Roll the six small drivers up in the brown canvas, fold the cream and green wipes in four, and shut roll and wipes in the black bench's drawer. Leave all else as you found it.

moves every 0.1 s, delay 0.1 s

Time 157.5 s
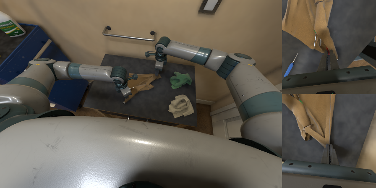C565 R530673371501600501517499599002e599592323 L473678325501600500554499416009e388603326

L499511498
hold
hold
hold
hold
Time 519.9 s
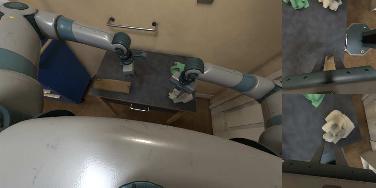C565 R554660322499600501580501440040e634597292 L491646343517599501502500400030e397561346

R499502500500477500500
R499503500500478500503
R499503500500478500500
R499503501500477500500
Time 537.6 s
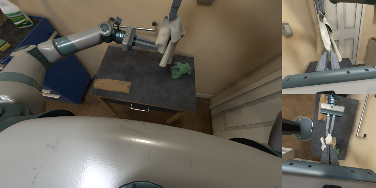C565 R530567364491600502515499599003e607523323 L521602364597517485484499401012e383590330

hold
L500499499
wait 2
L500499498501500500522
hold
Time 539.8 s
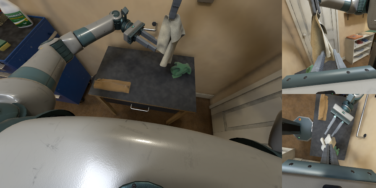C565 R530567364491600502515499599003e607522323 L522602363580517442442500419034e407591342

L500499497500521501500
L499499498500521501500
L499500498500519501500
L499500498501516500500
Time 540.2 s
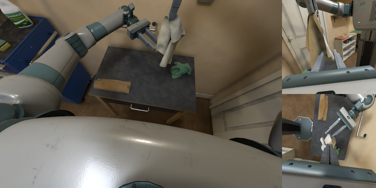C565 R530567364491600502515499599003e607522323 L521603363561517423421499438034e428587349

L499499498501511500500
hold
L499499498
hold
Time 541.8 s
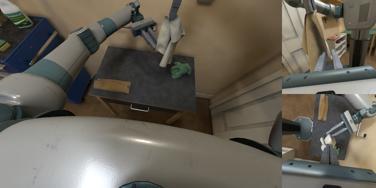C565 R530567364491600502515499599003e607522323 L521603363551517416414500448023e436585350

hold
L500499497500500500494
hold
L500499498500500500497
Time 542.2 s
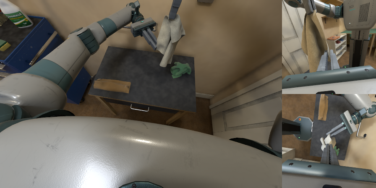C565 R530567364491600502515499599003e607522323 L521603362551517416414500448011e436585350

L500499498
L500499498500500500497
hold
hold
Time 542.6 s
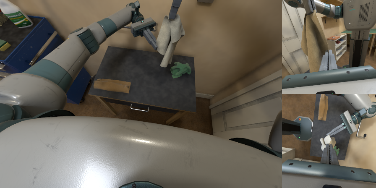C565 R530567364491600502515499599003e607522323 L521603362551517416414500448002e436585350

hold
hold
hold
hold
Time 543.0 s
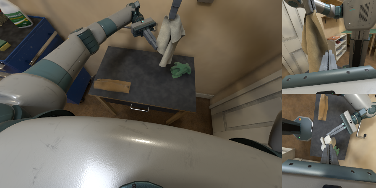C565 R530567364491600502515499599003e607522323 L521603362551517416414500448002e436585350

hold
hold
hold
L499499498
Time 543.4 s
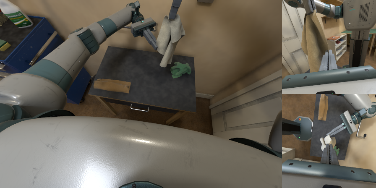C565 R530567364491600502515499599003e607522323 L521603362551517416414500448002e436585350

hold
hold
hold
hold
hold
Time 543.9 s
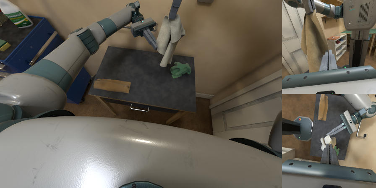C565 R530567364491600502515499599003e607522323 L521603362551517416414500448002e436585350

R502501498500500502500 L496497499502498502500
R504502498501500505500 L492495500503497505500
R507505497501500508500 L486492501506495508500
R508506497502500511500 L483491502507493510500
R510507497502500512500 L481489503508492512500
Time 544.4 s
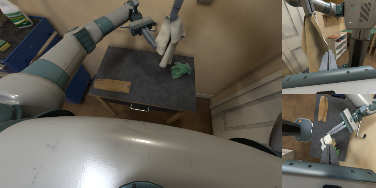C565 R531568364487599503515500599003e611525321 L519602362552522418416497446002e431584350

R510507497502500513500 L480489503508491512500e464476501
R509508497502500513500 L481488503509491513500e466474500
R508510497502500513500 L482486503509491513500e470474500
R507511497502500513500 L483485502509492513500e474474499
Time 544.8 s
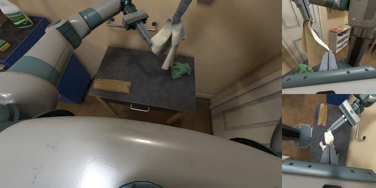C565 R535571363471596505515499599003e623534316 L512598364556540427424491436002e415574350

R506512498502500514500 L484484502508492512500e477473499
R505513498502500514500 L485483503508492512500
R504514498502500513500 L486483502509492512500
R503514498502500513500 L488482502509492513500
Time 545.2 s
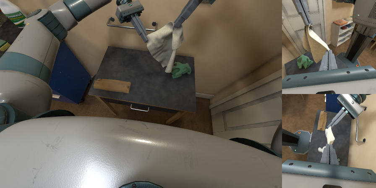C565 R537575363456590507516500599003e632544310 L507593365556555437432487428002e406565349

R501514499502500513500 L489482502509492513500
R499515499502500513500 L492481502508492512500
R497516499502500513500 L493481501508491512500
R496516499502500513500 L494481501509491512500
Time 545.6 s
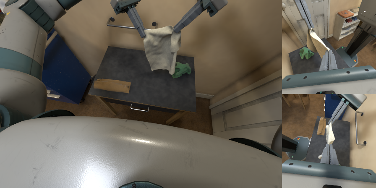C565 R537580363445583509516500599003e636551306 L504588366552567447440485421002e403557349

R495516500502500513500 L495481501509492513500
R494515500502500513500e509528486 L496481500509492513500
R493515500502500513500e508525487 L498481500508492513500
R491515500502500513500e506527488 L499482500508492513500e507466500
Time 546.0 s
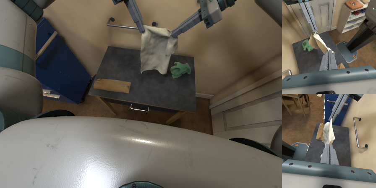C565 R535586364433573510515500599003e640561301 L502582367546579460451485414002e401547348

R489514500502500513500 L501483500508492512500
R488513501503500513500 L502482500509492512500
R487513501503500513500 L503483500509492512500
R486513501502500513500 L504484499509491513500
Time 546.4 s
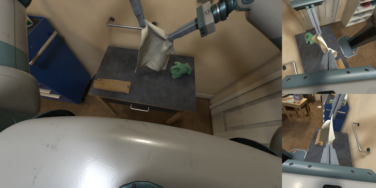C565 R532590364422562512515500599003e642569297 L502576367537588472461487409002e403535348

R485512501502500513500 L505485500509491513500
R483510502502501513500 L506486499509492513500
R482509502502501513500 L507487499509492512500
R481509502502500513500 L508487499509492512500
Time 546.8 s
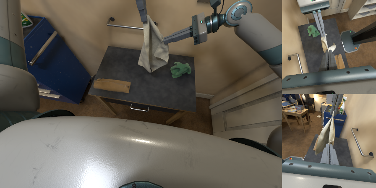C565 R526595365413547513515500599003e640582294 L504571368524596486473493404002e411523348

R481508502502500513500 L508488499508492512500
R484507501502500511500 L507490499507493510500
R488505501502501508527 L505492499505494508500
L502493499
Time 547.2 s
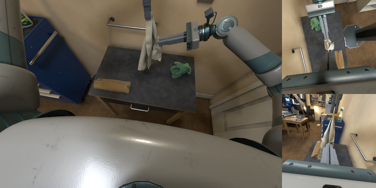C565 R521598366407534514515500599005e637592292 L507568368511599497483499402002e419515348

L500496498502498502500
R497499499
hold
hold
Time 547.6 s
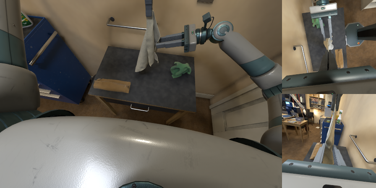C565 R519598366406531515516500599030e637593292 L508566368508600499485500401002e420514348

R500499499
R507496498500499500503
R515494496500499500506 L499499499
R524496494500500501500e511496487
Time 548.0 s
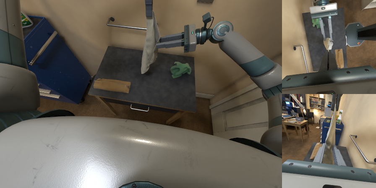C565 R520598366406531515516500599033e637593292 L508566368509600499485500401002e420514348

R530501493
R529513494500500503500
R523525495501500504500
R518535496501500505500
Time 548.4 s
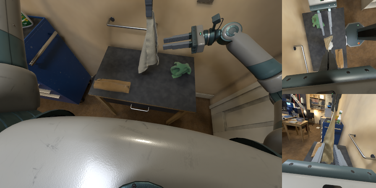C565 R529599364406530515516500599036e641593286 L508567368509600499485500401002e420514348

R516538497501500505503
R515539496501500505500
R515538496501500504500e494523485
R515538496501500504500e493522486
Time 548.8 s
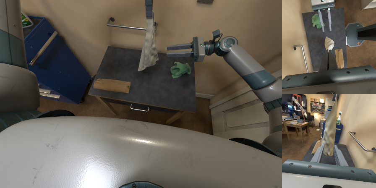C565 R536613363404524515515500599039e640604277 L508567368509600499485500401002e420514348

R515537497500500504500e492521488
R512532497500500504500e492519491
R509524498
R505514498501500502500
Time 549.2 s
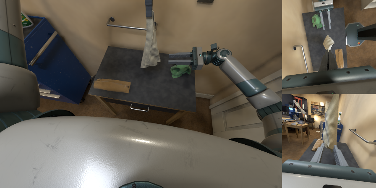C565 R541625363403519515515500599039e638610273 L508567368509600499485500401002e420514348

hold
hold
hold
hold
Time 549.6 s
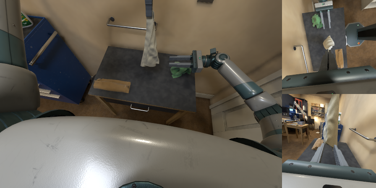C565 R542628362403517515515500599039e638611272 L508566368509600499485500401002e420514348

hold
R498498499
R497498499 L498500499
R497498500
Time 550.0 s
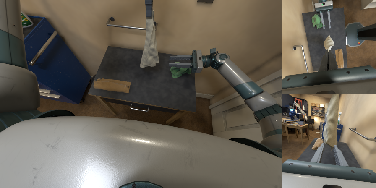C565 R542628363403517515515500599039e638611272 L508566368509600499485500401002e420514348

hold
hold
hold
L499499499
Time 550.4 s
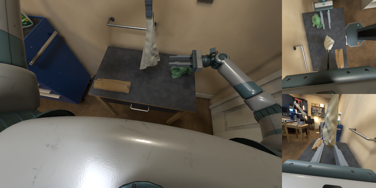C565 R542627363403517515515500599039e637611273 L507567368509600499485500401002e420514348

hold
hold
hold
hold
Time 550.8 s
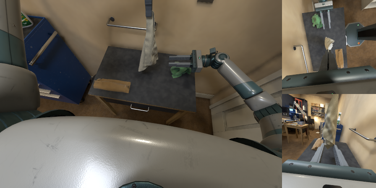C565 R542627363403517515515500599039e637611273 L507567368509600499485500401002e420514348

hold
hold
hold
hold
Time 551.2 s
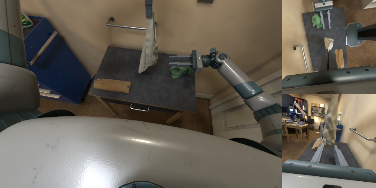C565 R542627363403517515515500599039e637611273 L507567368509600499485500401002e420514348

hold
hold
hold
hold
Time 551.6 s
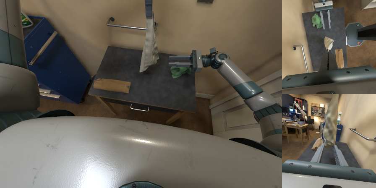C565 R542627363403517515515500599039e637611273 L508567368509600499485500401002e420514348

hold
hold
hold
hold
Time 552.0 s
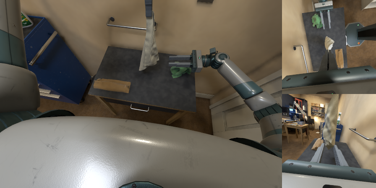C565 R542627363403517515515500599039e637611273 L508567368509600499485500401002e420514348

hold
hold
hold
hold
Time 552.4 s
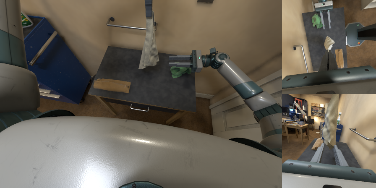C565 R542627363403517515515500599039e637611273 L508567368509600499485500401002e420514348

hold
hold
hold
hold
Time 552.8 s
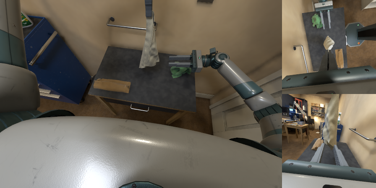C565 R542627363403517515515500599039e637611273 L508567368509600499485500401002e420514348

hold
hold
hold
hold
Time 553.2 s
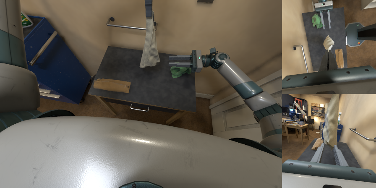C565 R542627363403517515515500599039e637611273 L508567368509600499485500401002e420514348

hold
hold
hold
hold
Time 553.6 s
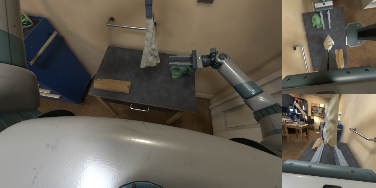C565 R542627363403517515515500599039e637611273 L508567368509600499485500401002e420514348

hold
hold
hold
hold
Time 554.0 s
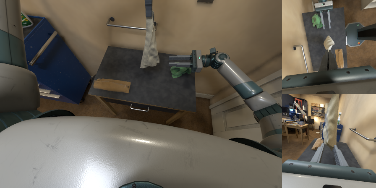C565 R542627363403517515515500599039e637611273 L508567368509600499485500401002e420514348

hold
hold
hold
hold
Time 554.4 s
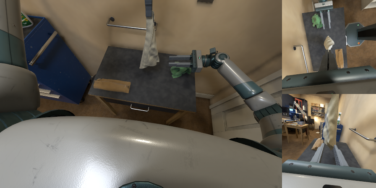C565 R542627363403517515515500599039e637611273 L508567368509600499485500401002e420514348

hold
hold
hold
hold
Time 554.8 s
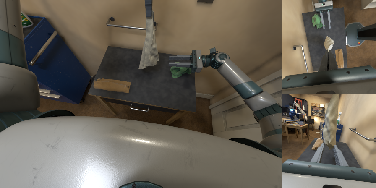C565 R542627363403517515515500599039e637611273 L508567368509600499485500401002e420514348

hold
hold
hold
hold
